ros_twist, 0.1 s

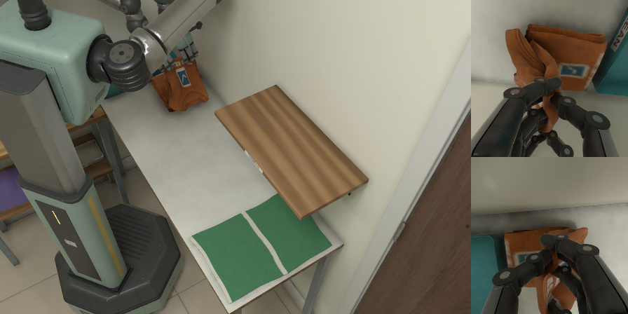R 569 -165 951, 20 -17 -97, -62 -79 1, 1, tips 0 -5 144, 23 -3 144, 0 14 148, -23 1 145. L 492 -102 947, 27 -23 -94, 60 80 -2, 4, tips 0 9 144, 23 6 143, 0 -13 147, -23 -2 146. Base. Camera -722 -837 2130, 59 21 -78, 35 -94 1

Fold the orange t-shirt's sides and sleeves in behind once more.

right_twist: {linear: {x: 0.034, y: 0.035, z: -0.022}, angular: {x: -0.06, y: 0.04, z: -0.02}}
right_gripper: {position: 0.000}
right_thumb: {thumb_x: 0.000, thumb_y: 0.000, thumb_z: 0.000}
right_index: {index_x: 0.000, index_y: 0.000, index_z: 0.000}
right_middle: {middle_x: 0.000, middle_y: 0.000, middle_z: 0.000}
right_ring: {ring_x: 0.000, ring_y: 0.000, ring_z: 0.000}
left_twist: {linear: {x: 0.032, y: 0.044, z: -0.026}, angular: {x: 0.00, y: 0.00, z: 0.00}}
left_gripper: {position: 0.000}
left_thumb: {thumb_x: 0.000, thumb_y: 0.000, thumb_z: 0.000}
left_index: {index_x: 0.000, index_y: 0.000, index_z: 0.000}
left_middle: {middle_x: 0.000, middle_y: 0.000, middle_z: 0.000}
left_ring: {ring_x: 0.000, ring_y: 0.000, ring_z: 0.000}
cmd_vel: {linear: {x: 0.000, y: 0.000}, angular: {z: 0.00}}
